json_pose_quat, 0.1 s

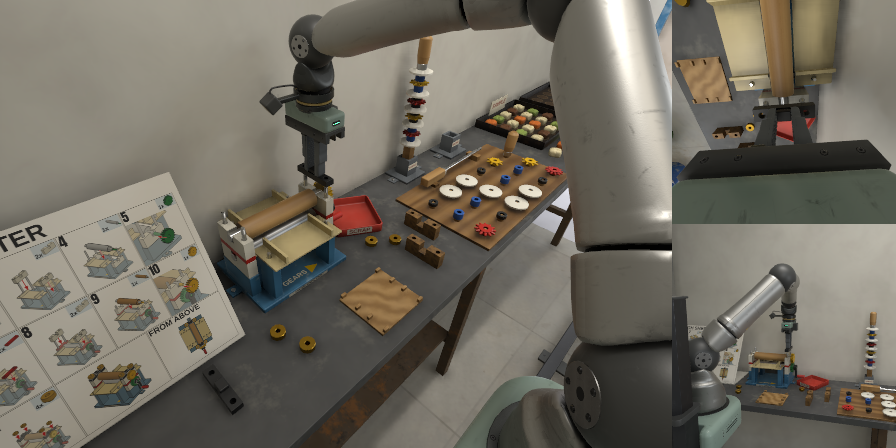R 599 -144 199, 0 0 -100, 100 0 0, 19. Base. Camera 111 284 569, 55 -56 -62, -70 -72 2
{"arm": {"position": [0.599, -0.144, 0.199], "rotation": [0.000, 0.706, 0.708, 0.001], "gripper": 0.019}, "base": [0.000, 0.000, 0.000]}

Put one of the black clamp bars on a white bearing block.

{"arm": {"position": [0.599, -0.145, 0.194], "rotation": [0.001, 0.707, 0.707, 0.001], "gripper": 0.000}}
